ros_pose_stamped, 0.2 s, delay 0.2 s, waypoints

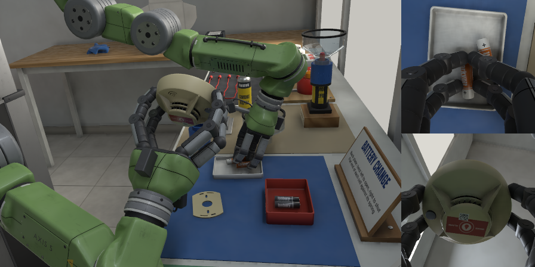R 536 -100 283, 4 82 57, -100 6 -2, 84, tips 20 -51 146, 18 49 146, -18 49 147, -18 -52 147. L 539 188 27, -37 -12 -92, -32 95 0, 0, tips 18 6 146, 18 -7 146, -18 -13 147, -18 13 147. Base. Camera 747 -548 465, -36 83 -43, 93 36 -9
right_pose: {position: {x: 0.5364, y: -0.1000, z: 0.2828}, orientation: {x: -0.325, y: 0.332, z: 0.604, w: 0.648}}
right_gripper: {position: 0.0836}
right_thumb: {thumb_x: 0.0195, thumb_y: -0.0509, thumb_z: 0.1465}
right_index: {index_x: 0.0184, index_y: 0.0486, index_z: 0.1465}
right_middle: {middle_x: -0.0184, middle_y: 0.0495, middle_z: 0.1467}
right_ring: {ring_x: -0.0184, ring_y: -0.0523, ring_z: 0.1465}
left_pose: {position: {x: 0.5389, y: 0.1880, z: 0.0266}, orientation: {x: 0.161, y: -0.967, z: 0.031, w: 0.196}}
left_gripper: {position: 0.0000}
left_thumb: {thumb_x: 0.0184, thumb_y: 0.0057, thumb_z: 0.1461}
left_index: {index_x: 0.0184, index_y: -0.0072, index_z: 0.1460}
left_middle: {middle_x: -0.0184, middle_y: -0.0127, middle_z: 0.1466}
left_ring: {ring_x: -0.0184, ring_y: 0.0128, ring_z: 0.1467}
base: {forward: 0.0000, left: 0.0000, turn_left: 0.000}

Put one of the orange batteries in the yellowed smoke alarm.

right_pose: {position: {x: 0.5370, y: -0.1006, z: 0.2830}, orientation: {x: -0.325, y: 0.333, z: 0.605, w: 0.646}}
right_gripper: {position: 0.0693}
right_thumb: {thumb_x: 0.0185, thumb_y: -0.0155, thumb_z: 0.1408}
right_index: {index_x: 0.0164, index_y: -0.0013, index_z: 0.1316}
right_middle: {middle_x: -0.0204, middle_y: -0.0015, middle_z: 0.1318}
right_ring: {ring_x: -0.0204, ring_y: 0.0048, ring_z: 0.1326}
left_pose: {position: {x: 0.5375, y: 0.1885, z: 0.0267}, orientation: {x: 0.161, y: -0.966, z: 0.031, w: 0.199}}
left_thumb: {thumb_x: 0.0184, thumb_y: 0.0036, thumb_z: 0.1450}
left_index: {index_x: 0.0184, index_y: -0.0039, index_z: 0.1447}
left_middle: {middle_x: -0.0184, middle_y: -0.0057, middle_z: 0.1445}
left_ring: {ring_x: -0.0184, ring_y: 0.0058, ring_z: 0.1446}
base: {forward: 0.0002, left: -0.0005, turn_left: 0.000}
